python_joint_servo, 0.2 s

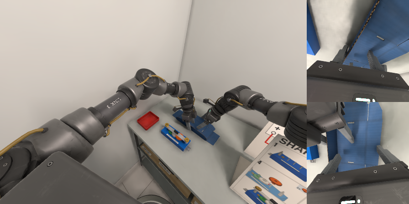R joints 90 10 -111 54 -56 29 65, 655 -86 883, -3 38 -92, 97 -19 -11, 108. L joints 92 -3 -122 56 -44 32 60, 617 -29 867, -8 -37 -92, 98 -20 0, 60. Torso joints 732. Base. Camera 127 34 1437, 69 31 -65, 40 -91 0
right.servo_j([1.578, 0.176, -1.945, 0.946, -0.973, 0.503, 1.127])
right.gripper.move(0.108)
left.servo_j([1.607, -0.044, -2.126, 0.977, -0.759, 0.557, 1.044])
left.gripper.move(0.060)
torso.move(0.732)
base.move(0.000, 0.000, 0.000)

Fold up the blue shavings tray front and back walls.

right.servo_j([1.598, 0.123, -1.990, 0.821, -1.042, 0.692, 1.091])
left.servo_j([1.605, -0.046, -2.126, 0.977, -0.760, 0.550, 1.048])
